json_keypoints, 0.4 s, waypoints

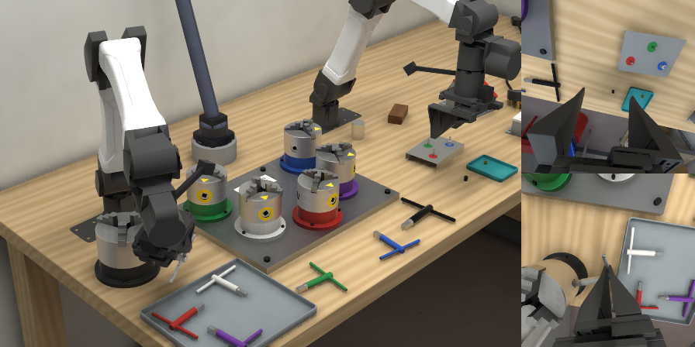R 316 -339 75, -8 27 -96, 94 34 2, 5. L 398 291 112, 3 -6 -100, -3 100 -6, 75. Camera 1301 -1113 920, -63 61 -49, 69 72 0
{"right": {"points": [325.3, -371.9, 189.7, 304.2, -343.7, 74.3, 327.5, -335.2, 74.8]}, "left": {"points": [394.5, 298.2, 231.6, 396.9, 338.7, 109.1, 400.0, 243.9, 114.7]}}

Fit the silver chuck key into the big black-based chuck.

{"right": {"points": [320.9, -374.1, 187.8, 297.1, -347.1, 72.9, 315.8, -340.1, 72.4]}, "left": {"points": [394.5, 298.2, 231.6, 396.9, 338.7, 109.1, 400.1, 243.9, 114.7]}}
